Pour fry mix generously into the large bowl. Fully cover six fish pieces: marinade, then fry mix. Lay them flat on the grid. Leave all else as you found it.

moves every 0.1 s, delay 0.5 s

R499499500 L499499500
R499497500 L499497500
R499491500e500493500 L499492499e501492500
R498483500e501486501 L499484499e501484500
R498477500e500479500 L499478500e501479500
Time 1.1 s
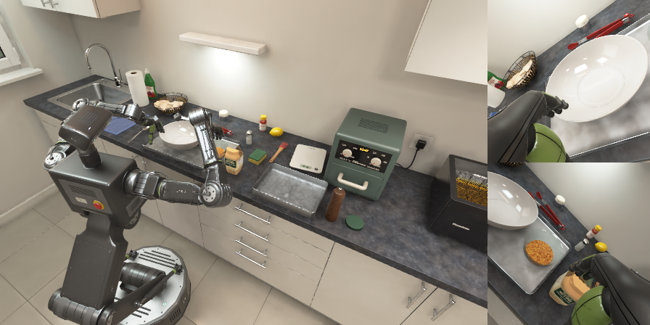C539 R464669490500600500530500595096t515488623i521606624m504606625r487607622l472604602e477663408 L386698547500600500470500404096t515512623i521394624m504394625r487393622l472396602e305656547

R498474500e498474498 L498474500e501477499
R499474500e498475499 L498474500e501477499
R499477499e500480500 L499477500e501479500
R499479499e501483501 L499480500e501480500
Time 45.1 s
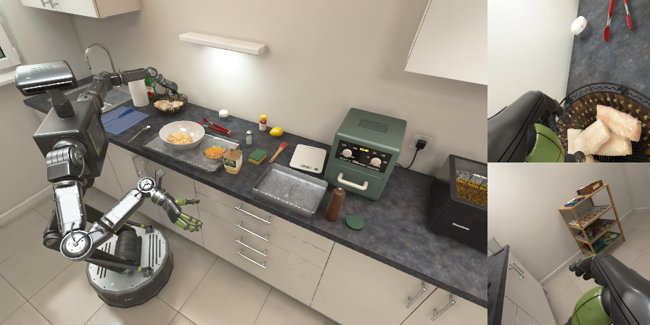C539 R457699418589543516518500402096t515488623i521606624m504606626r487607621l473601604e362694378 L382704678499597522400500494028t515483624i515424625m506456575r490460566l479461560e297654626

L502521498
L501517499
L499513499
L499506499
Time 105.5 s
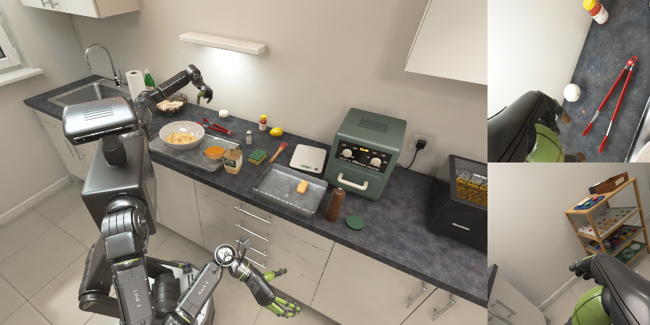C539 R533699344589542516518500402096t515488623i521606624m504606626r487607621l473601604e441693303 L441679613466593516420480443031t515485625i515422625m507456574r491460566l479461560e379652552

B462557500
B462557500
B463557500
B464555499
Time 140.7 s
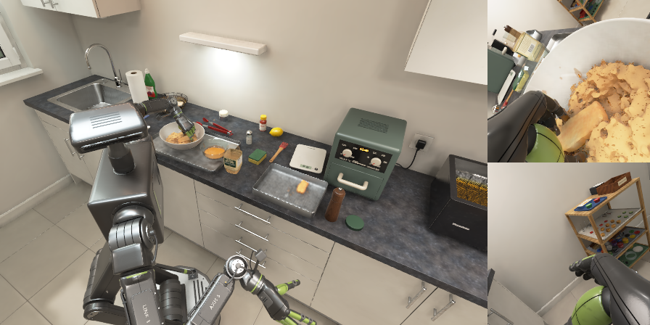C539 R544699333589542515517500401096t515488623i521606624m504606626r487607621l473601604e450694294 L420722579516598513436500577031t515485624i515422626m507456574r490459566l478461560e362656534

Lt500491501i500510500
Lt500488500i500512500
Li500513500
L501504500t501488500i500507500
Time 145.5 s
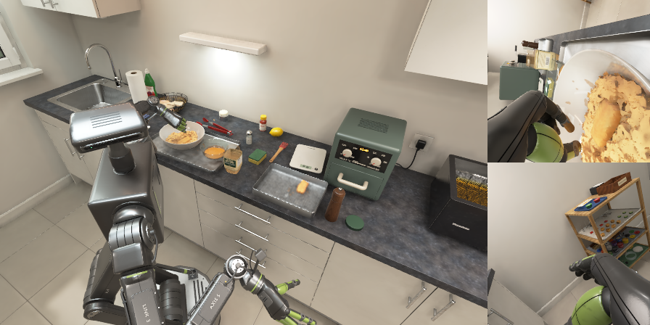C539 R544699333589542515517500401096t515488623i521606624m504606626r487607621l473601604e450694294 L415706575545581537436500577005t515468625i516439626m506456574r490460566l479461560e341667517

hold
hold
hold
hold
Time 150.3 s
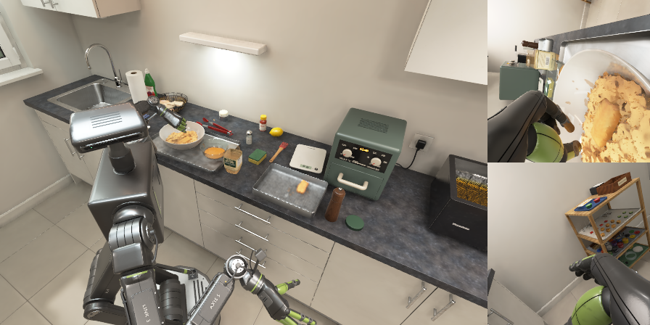C539 R544699333589542515517500401096t515488623i521606624m504606626r487607621l473601604e450694294 L415706575545581537436500577005t515468625i516439626m506456574r490460566l479461560e341667517

hold
hold
hold
hold
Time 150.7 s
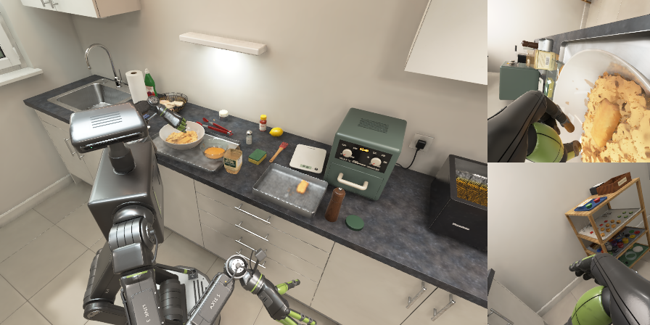C539 R544699333589542515517500401096t515488623i521606624m504606626r487607621l473601604e450694294 L415706575545581537436500577005t515468625i516439626m506456574r490460566l479461560e341667517

hold
hold
hold
hold
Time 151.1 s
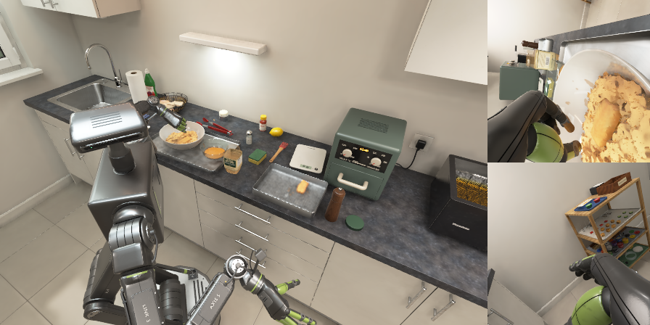C539 R544699333589542515517500401096t515488623i521606624m504606626r487607621l473601604e450694294 L415706575545581537436500577005t515468625i516439626m506456574r490460566l479461560e341667517

hold
hold
hold
hold
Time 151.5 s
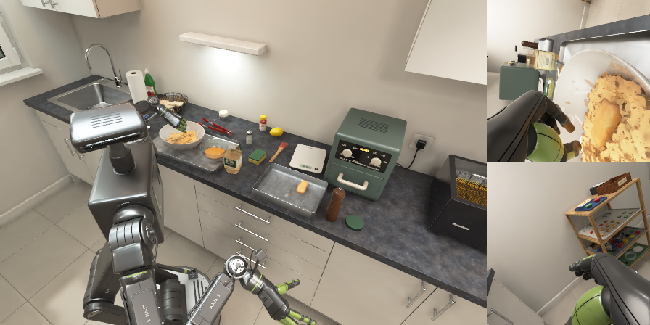C539 R544699333589542515517500401096t515488623i521606624m504606626r487607621l473601604e450694294 L415706575545581537436500577005t515468625i516439626m506456574r490460566l479461560e341667517

hold
hold
hold
hold
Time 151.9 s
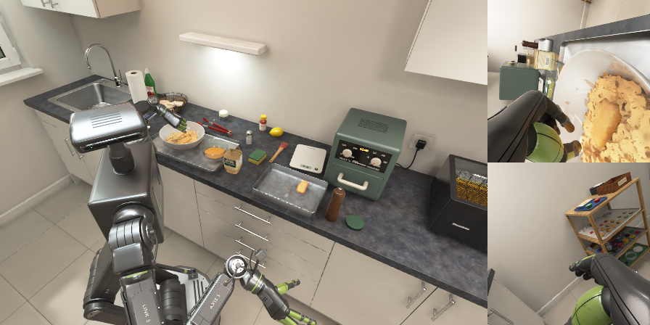C539 R544699333589542515517500401096t515488623i521606624m504606626r487607621l473601604e450694294 L415706575545581537436500577005t515468625i516439626m506456574r490460566l479461560e341667517

hold
hold
hold
hold
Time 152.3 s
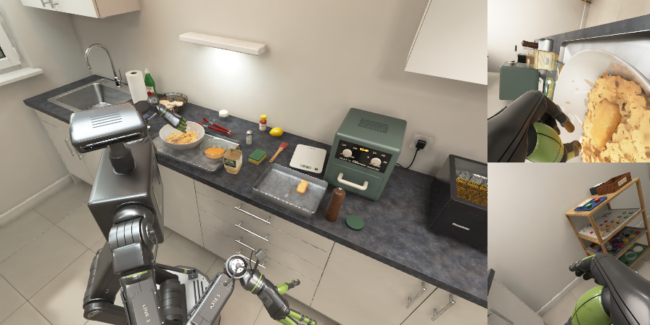C539 R544699333589542515517500401096t515488623i521606624m504606626r487607621l473601604e450694294 L415706575545581537436500577005t515468625i516439626m506456574r490460566l479461560e341667517

hold
hold
hold
hold
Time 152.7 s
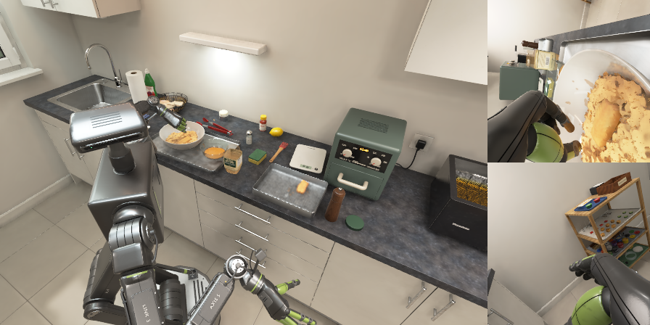C539 R544699333589542515517500401096t515488623i521606624m504606626r487607621l473601604e450694294 L415706575545581537436500577005t515468625i516439626m506456574r490460566l479461560e341667517

hold
hold
hold
hold
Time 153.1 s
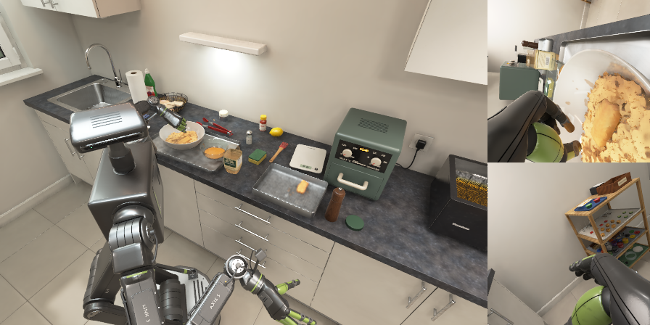C539 R544699333589542515517500401096t515488623i521606624m504606626r487607621l473601604e450694294 L415706575545581537436500577005t515468625i516439626m506456574r490460566l479461560e341667517

hold
hold
hold
hold
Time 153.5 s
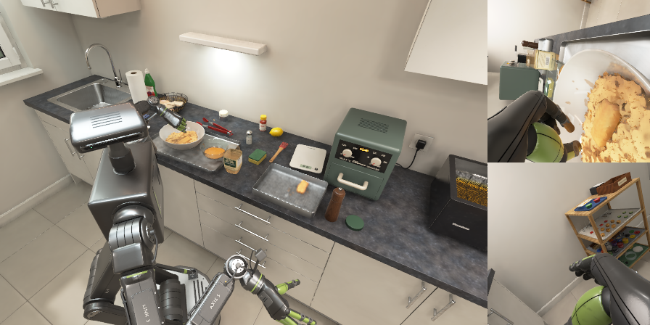C539 R544699333589542515517500401096t515488623i521606624m504606626r487607621l473601604e450694294 L415706575545581537436500577005t515468625i516439626m506456574r490460566l479461560e341667517

hold
hold
hold
hold
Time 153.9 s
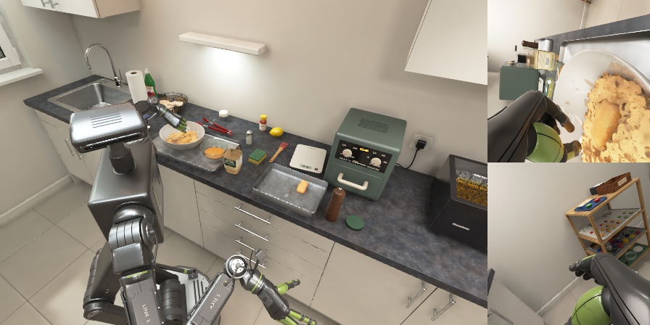C539 R544699333589542515517500401096t515488623i521606624m504606626r487607621l473601604e450694294 L415706575545581537436500577005t515468625i516439626m506456574r490460566l479461560e341667517

hold
hold
hold
hold
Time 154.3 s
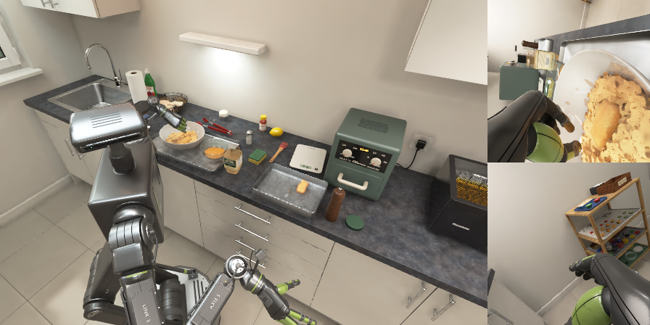C539 R544699333589542515517500401096t515488623i521606624m504606626r487607621l473601604e450694294 L415706575545581537436500577005t515468625i516439626m506456574r490460566l479461560e341667517

hold
hold
hold
hold
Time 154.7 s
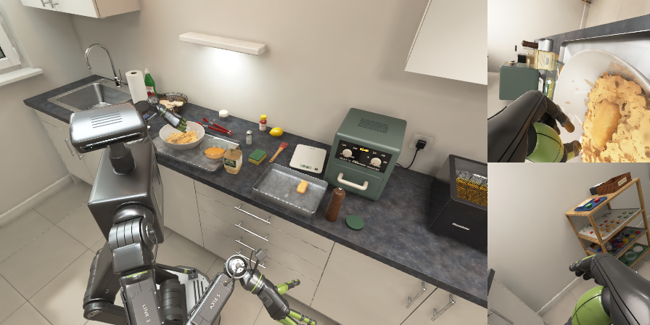C539 R544699333589542515517500401096t515488623i521606624m504606626r487607621l473601604e450694294 L415706575545581537436500577005t515468625i516439626m506456574r490460566l479461560e341667517

hold
hold
hold
hold
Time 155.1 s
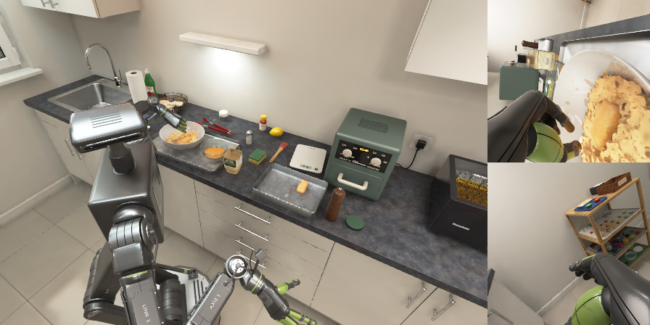C539 R544699333589542515517500401096t515488623i521606624m504606626r487607621l473601604e450694294 L415706575545581537436500577005t515468625i516439626m506456574r490460566l479461560e341667517

hold
hold
hold
hold
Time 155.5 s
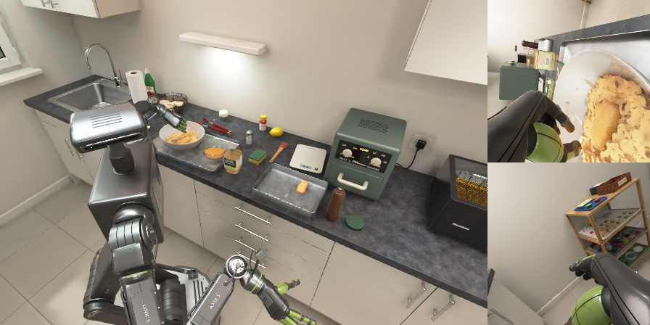C539 R544699333589542515517500401096t515488623i521606624m504606626r487607621l473601604e450694294 L415706575545581537436500577005t515468625i516439626m506456574r490460566l479461560e341667517

L501500498495497505500t500511500i499489500
L501501498490493510500t500519500i499481500
L501501498487491513500
L501502497485490514500
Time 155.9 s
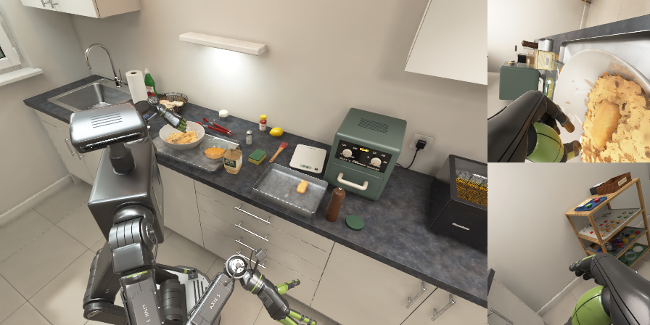C539 R544699333589542515517500401096t515488623i521606624m504606626r487607621l473601604e450694294 L415706575545581537436500577005t515468625i516439626m506456574r490460566l479461560e341667517

L501502498486490513500
L500501499489492511500
L500500499493496507500
hold
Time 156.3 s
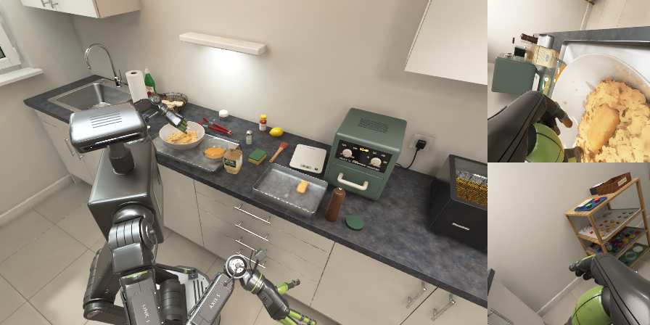C539 R544699333589542515517500401096t515488623i521606624m504606626r487607621l473601604e450694294 L415707575534589531431501572024t515480625i515426626m506456574r490460566l479461560e342664518

hold
hold
hold
L501499498
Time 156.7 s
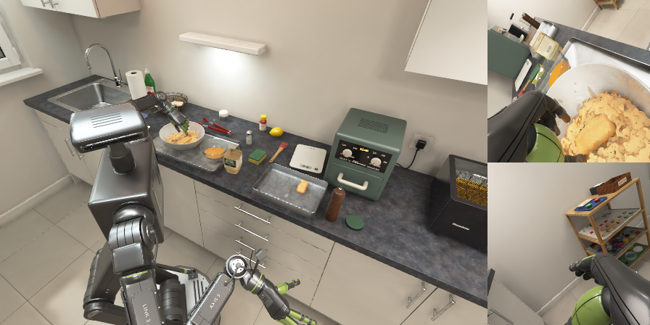C539 R544699333589542515517500401096t515488623i521606624m504606626r487607621l473601604e450694294 L414708574514598517422500562034t515487625i515420626m506456574r490460566l479461560e347657524

hold
L501499499
hold
hold
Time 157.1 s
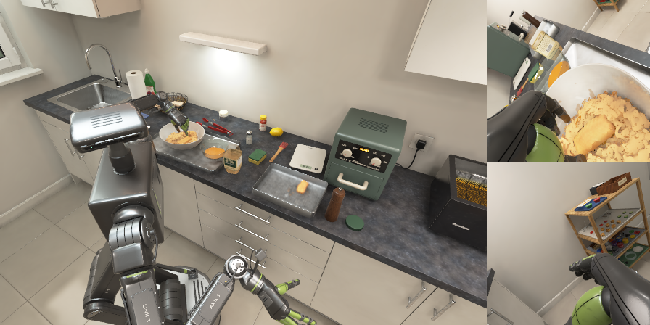C539 R544699333589542515517500401096t515488623i521606624m504606626r487607621l473601604e450694294 L414708573513598516422500562034t515487625i515420626m506456574r490460566l479461560e348656525

hold
hold
L499505494500499500500t500502500i500498500
L497512489500498500500
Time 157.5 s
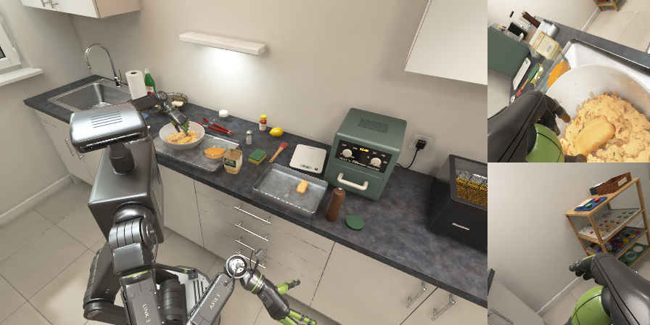C539 R544699333589542515517500401096t515488623i521606624m504606626r487607621l473601604e450694294 L414708573513598516422500562034t515487625i515420626m506456574r490460566l479461560e347656524

L497516492
L499517496
L500517499
L501516500
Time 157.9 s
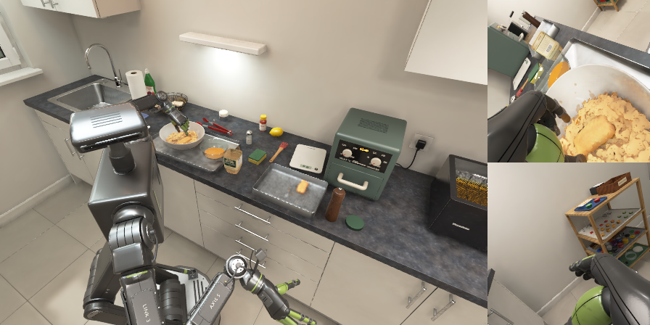C539 R544699333589542515517500401096t515488623i521606624m504606626r487607621l473601604e450694294 L414708573513598516422500562034t515487625i515420626m506456574r490460566l479461560e348656524

L501515500
L501513499
L500508499
hold
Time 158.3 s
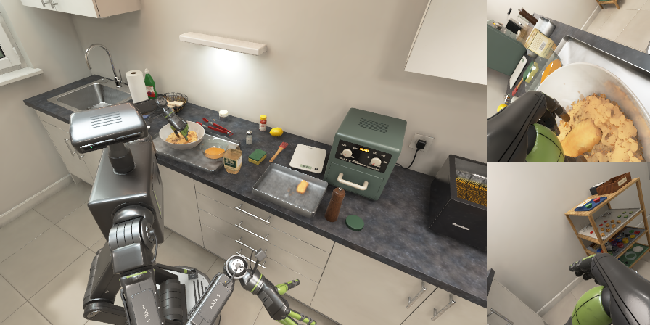C539 R544699333589542515517500401096t515488623i521606624m504606626r487607621l473601604e450694294 L413716570513598516421500561037t515489625i515418626m506456574r490460566l479461560e345658522

Lt501499500
hold
Lt502498500
hold
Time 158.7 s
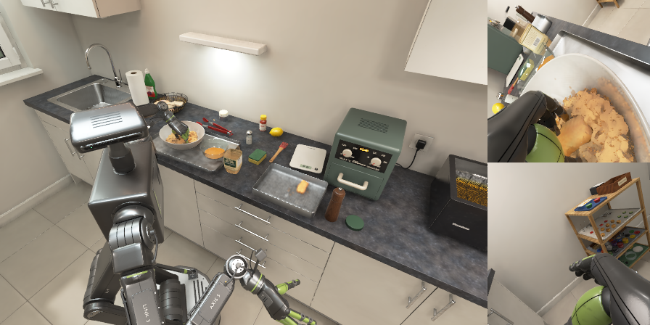C539 R544699333589542515517500401096t515488623i521606624m504606626r487607621l473601604e450694294 L413721570513598517421500561038t514490625i515418626m506456574r490460566l479461560e346659523

Lt503498500
Lt502494500i500505500
L500503501t501488500i500512500
hold
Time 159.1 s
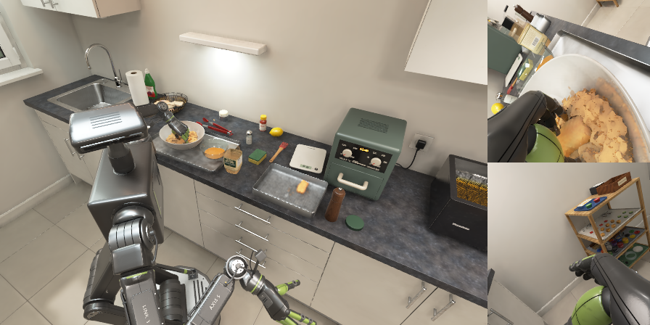C539 R544699333589542515517500401096t515488623i521606624m504606626r487607621l473601604e450694294 L413722570512598517421499561038t514490624i515418626m506456574r490460566l479461560e346659523

Lt502489500i501513500
L501503500t502490500i501507500
Lt502489500i501508500
L500503500t502488500i501509499
